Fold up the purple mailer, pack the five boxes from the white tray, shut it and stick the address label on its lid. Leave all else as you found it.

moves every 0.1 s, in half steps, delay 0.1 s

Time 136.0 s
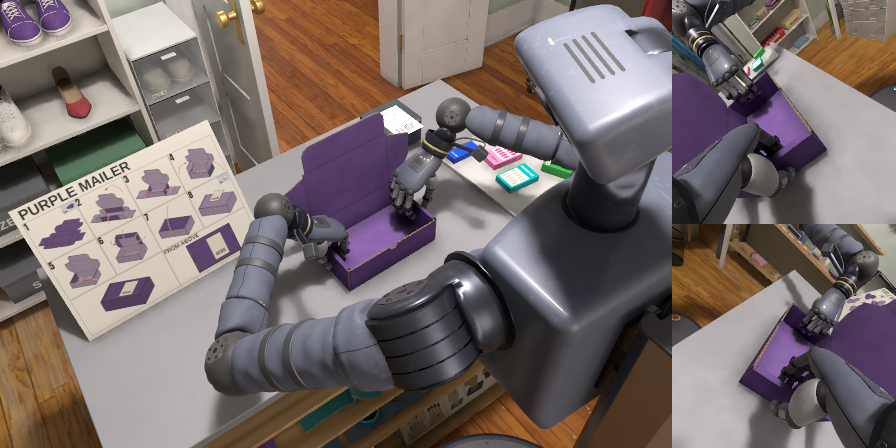C547 R524731477500600501417500444023t515527624i521566625m504566625r487566622l472568609e614692463 L476739446496600498415496447003t517461623i521442625m504442625r488442620l473444608e445690360

R516486512
R507510507
R500522502i500499500
R500526502m500501501 Li500514494r499502500l500501500
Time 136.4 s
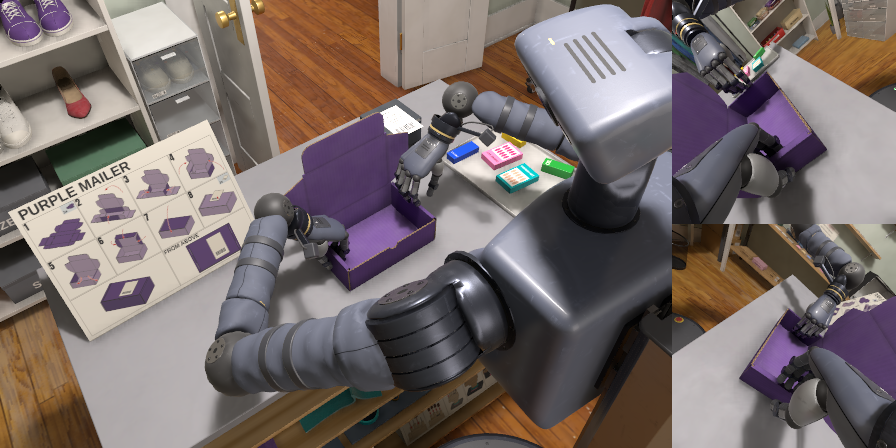C547 R527726480500600500417500444024t515527624i521567625m504565625r487566622l472568609e616690464 L477739447496600498415496447003t517461623i521442625m504442625r488442620l473444608e446690360

R502526502
Ri500501501m500503502
Rm500504502 Lt502473487i498513495l500502500
Rm499505503
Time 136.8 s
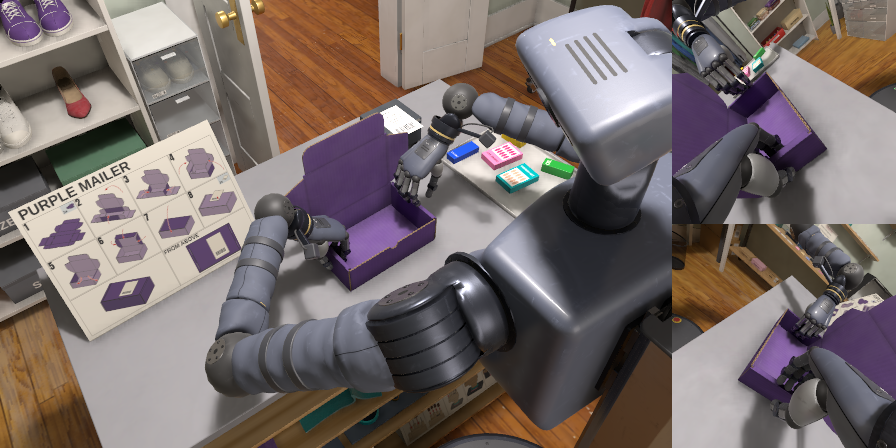C547 R527727479498600500418498443021t515527624i521564625m504563624r487566622l472568609e616691464 L477739446496600498415496447003t517460623i523442625m504442625r487442621l472444608e446690360

Ri500502501m499506503
Ri500503501
Ri500503502m500507504 Lt502474488i499514495r501503499l500503499
Rm500508504 Lt500487495i500507498m500503499r500501500l500501500
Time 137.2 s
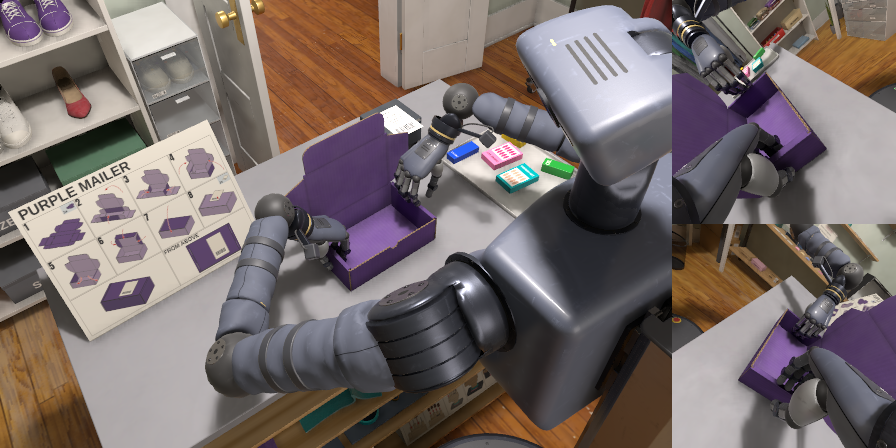C547 R527727479498600500418498444022t515527624i521564625m504563624r487566622l472568609e616691464 L477739446496600498415496447003t517460623i521442625m504442625r487442621l472444609e446691360

Ri500504502m500508504 Lt500501500i500499500m500499500r500499500l500499500
Rm500508503 Lt500502500i500498500m500498500r500498500l500498500
Rm500508503 Lt500502500i500497500m500497500r500497500l500498500
Ri500503500m500508503 Lt500503500i500497500m500496500r500496500l500496500
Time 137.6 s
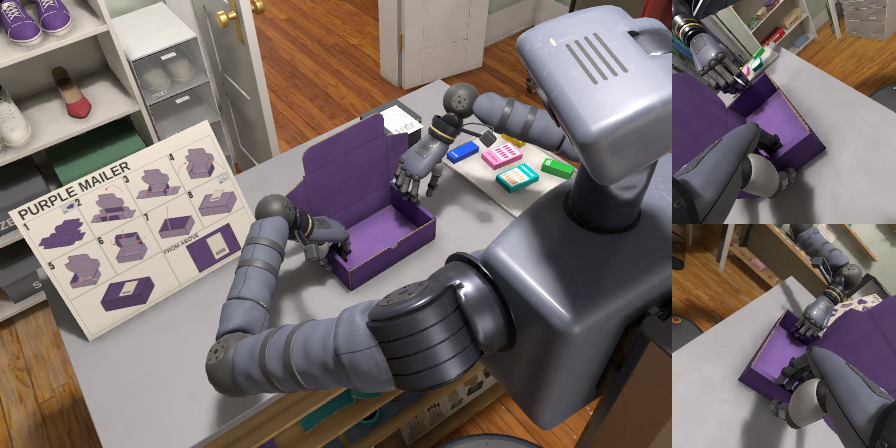C547 R527726479498600500417498444023t515527624i521566626m504565625r487566622l472568609e616691464 L477740446496600498415495447008t517463623i522439625m504440625r487441621l472443609e446691360

Rm500508503 Lt500508500i500494500m500494500r500494500l499490500
Lt499508501i499494500l500492500
Rm499509504 Li499497500m500498500r500496501l500493500
Lt499503501
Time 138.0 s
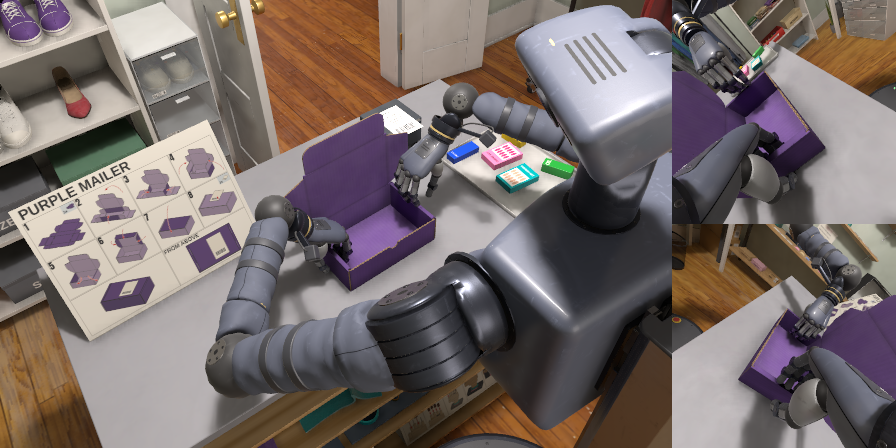C547 R527726480498600500418498443023t515527624i521566625m504565624r487566622l472568609e616691464 L476741446496600498415495447021t516470624i521433625m504434625r487435621l472434609e446691360

Li500501500r501499501
hold
Ri501502501m499509505
Rm499510505 L499478504500498498500
L500438502503494494500
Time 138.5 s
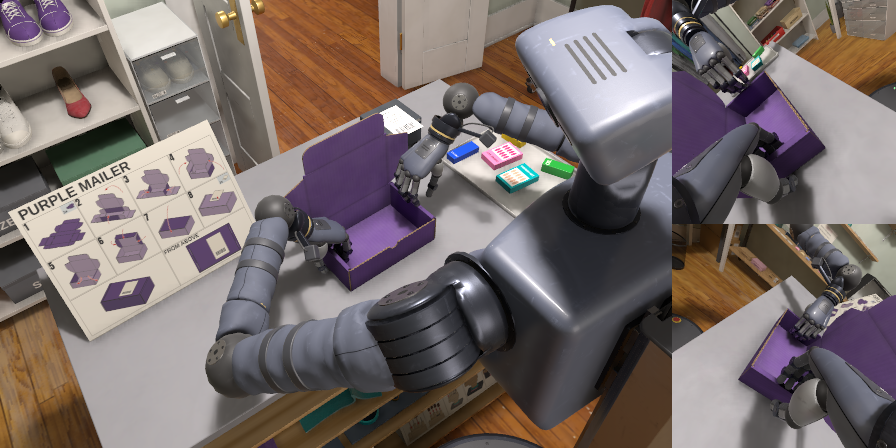C547 R527726480498600500418498443023t515527624i521566626m504565624r487566622l472568609e616691464 L477740446496600497415495447023t515472625i521434625m504434625r488433622l472432609e446691360

L493426493505494495500
L482440483503496496500
Ri500502500m499510505 L482470483
L489502494
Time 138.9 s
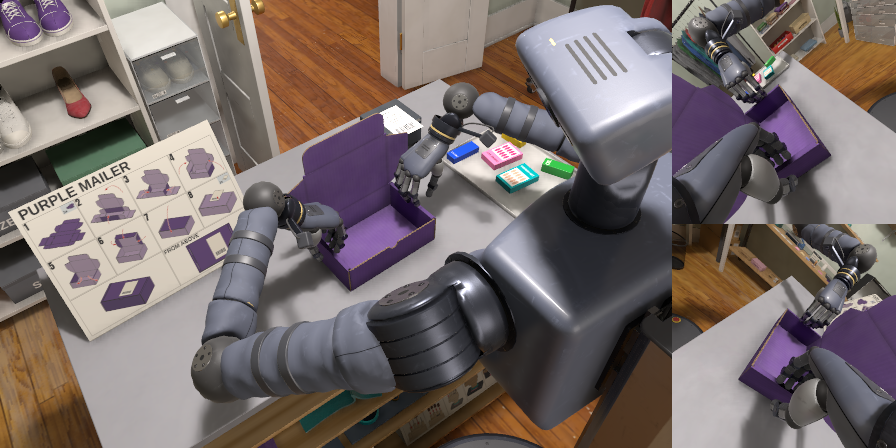C547 R527726480498600500418498443024t515527624i521566626m504565625r487566622l472568609e616691464 L474726443499600500417500444023t515472625i521434625m504434625r488433622l472432609e442687356

Rm500511505 L498520502498500498500
L499524504
Ri500501500 L497526504
Lm500498501
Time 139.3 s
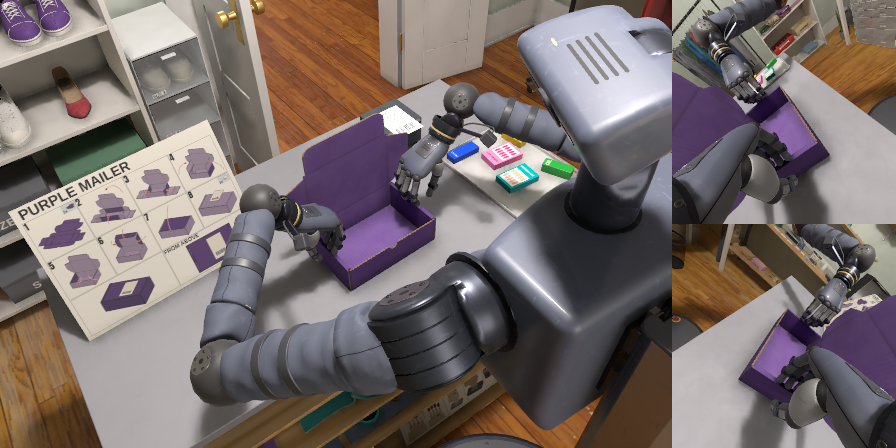C547 R527726480498600500417498444024t515527624i521568626m504566625r487566622l472568609e616691464 L475727443501600501417501444021t515472625i521437624m504436624r488434622l472432609e442687355

Ri500499500m500511505 Li500496502
hold
Li500495503m500497502
Lm500496502
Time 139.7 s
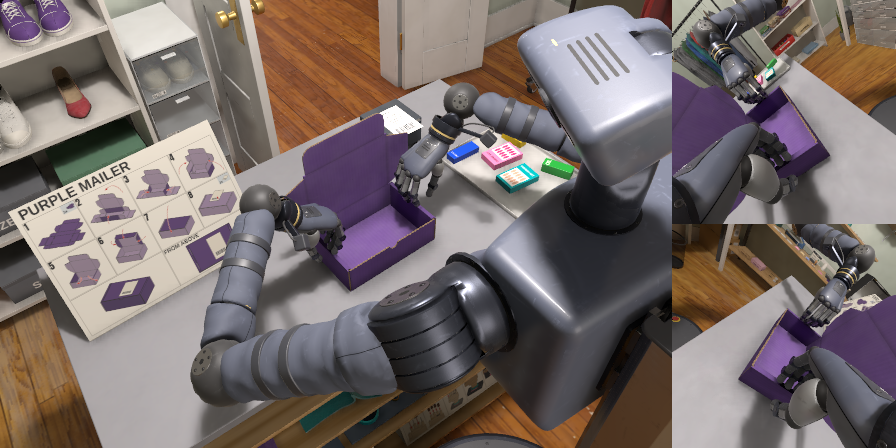C547 R527726480498600500417498444024t515527624i521567626m504566625r487566622l472568609e616691464 L475727443501600501417502444021t515472625i521437624m504436624r488434622l472432609e442687355

Ri500499499 Li500494502
Ri500498499
Li500494501
R502510500499506494500t500492500i500508500m500522504r500509500l500509500 L496502497t500503500i500491501m499494501r500497500l500497501
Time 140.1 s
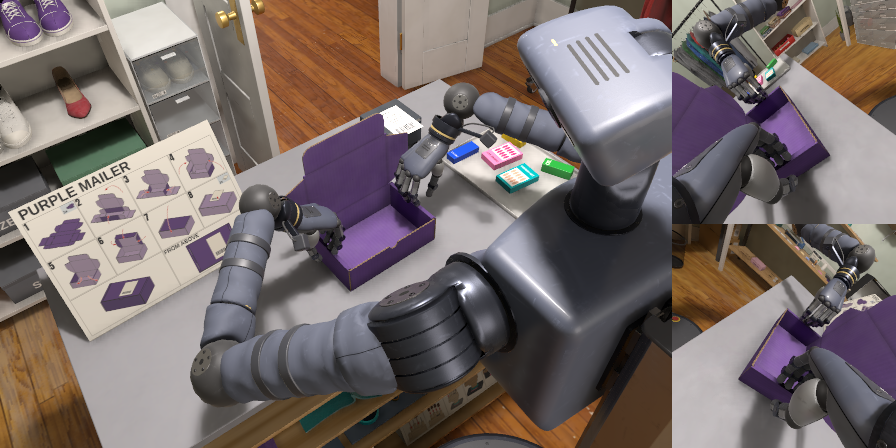C547 R527726480498600500417498444024t515527624i521567625m504566625r487566622l472568609e616691464 L475726443501600501417502444022t515472625i521436625m504434625r488434622l472432609e442687355

R504484501499516494500t500483500i500519500m500529503r501515500l500517500 L499464492i500490501
R505464497498528498500t500484500i500519500m500530502l501514500 L503436480500490502500
R507458493500542500500i500510500m500509498r500510500 L504436458500474502500i500502500m500501500
R514466488500550498500i500501500m500494497l500503500 L494452445500462500500i500505499m501502499
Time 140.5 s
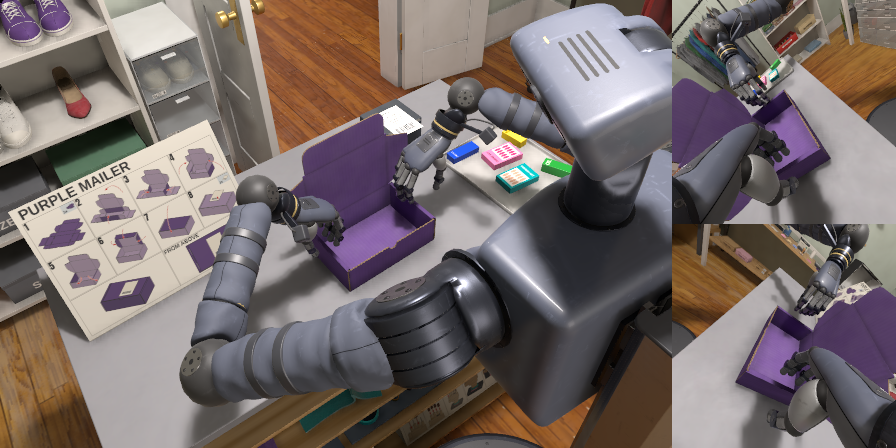C547 R528721480500600500409499458062t515512625i521585625m504594628r488580622l473584609e619690464 L474718440500600500421500439032t515475625i521426626m503428626r488431622l472429610e440684353

R518474484500550500500m500490498 L471462449500456500500m501503499
R518478486500550500500m500493499 L453470459500452500500
R520484487500550500500 L448474466500452500500
R527488512500542500500 L446474466500452500500e487452434
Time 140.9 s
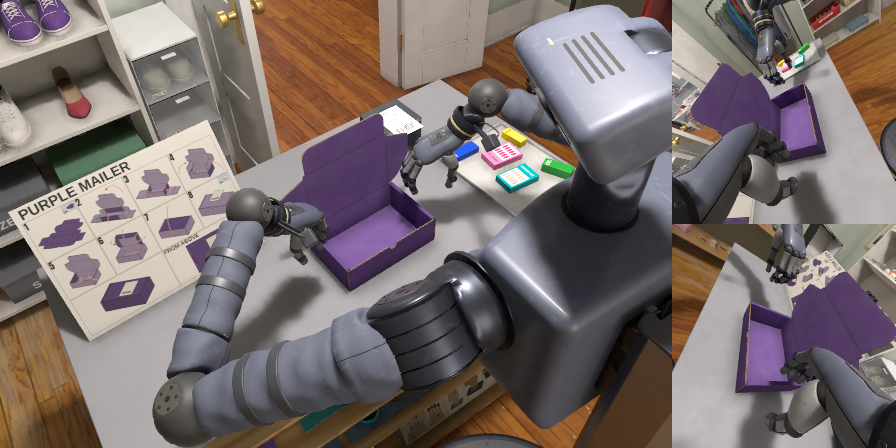C547 R532715477500600500400500495060t515510624i521584625m504585626r487584622l473586609e628690461 L467710429500600500446500416029t515475625i521431625m504431625r488431622l472429610e435678337

R534498557500524500500m500499500 L446472464500452500500
R538504588500522500500 L459478474500462500500
R539506596500536500500 L481490489
R539508596500548498500 L496500499498496500500
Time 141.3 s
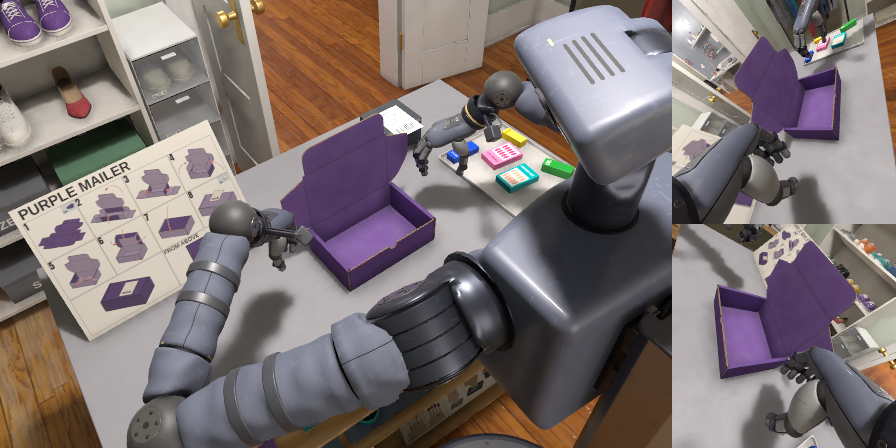C547 R539715490500600500402500519059t515510624i521584625m504584626r487584622l473586609e635688460 L457704423500600501474501403028t515475625i521431625m504432625r488431622l472429610e433668324

R539508596500552500500
R537506594500554500500
R537506592500554500500
R538514590502552498500
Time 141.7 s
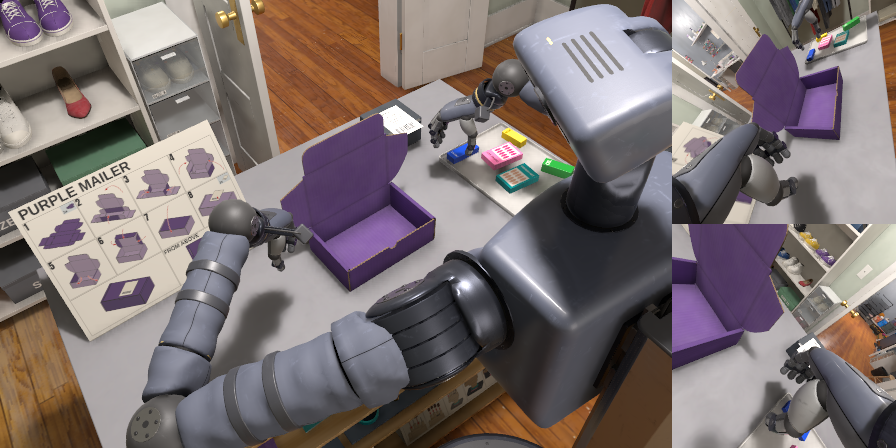C547 R548716511500600499417500556059t515510624i521584625m504584626r487584622l473586609e637687460 L457704423500600500475500403028t515475625i521431625m504432625r488431622l472429610e433668323

R536526588502552498500
R531544581502546500500
R526566570502534500500
R520562547502520498500 L500500500
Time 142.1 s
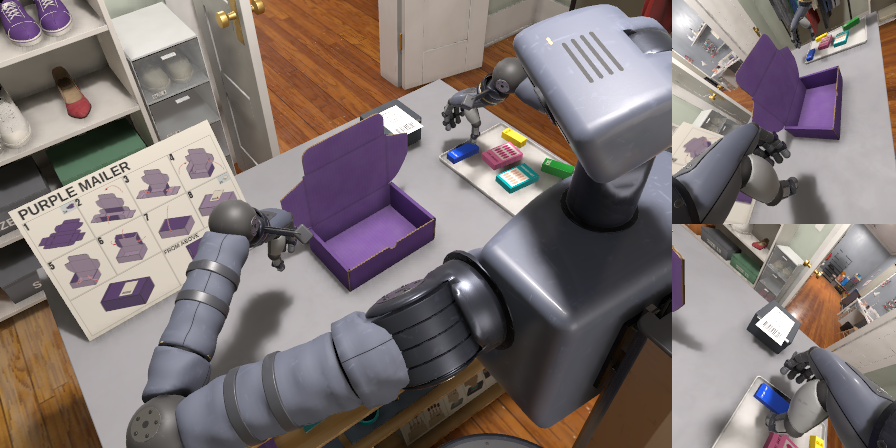C547 R556724529500600499442500582059t515510624i521584625m504584626r487584622l473586609e633688461 L457704423500600500475500403028t515475625i521431625m504432625r488431622l472429610e433668323

R509532520502508498500
R500508502
R498500498500500500500
R498500498
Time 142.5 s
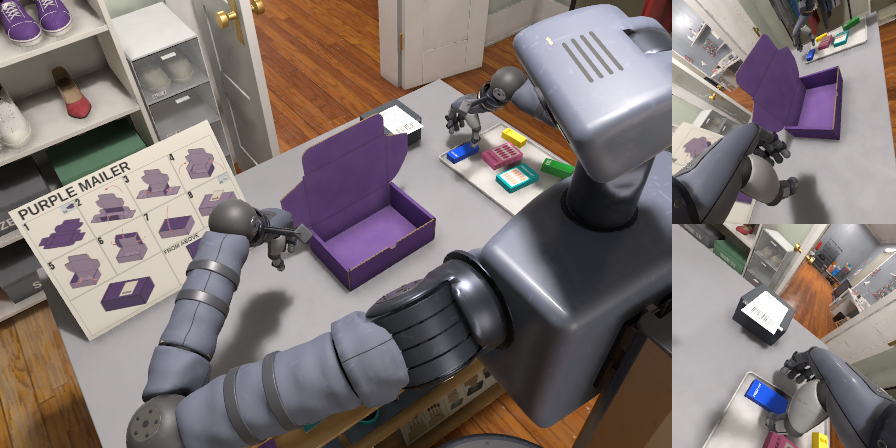C547 R558730534500600500447500585059t515510624i521584625m504584626r487584622l473586609e631690461 L457704423500600500475500403028t515475625i521431625m504432625r488431622l472429610e433668324

hold
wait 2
R500500498 L500500498
hold
hold
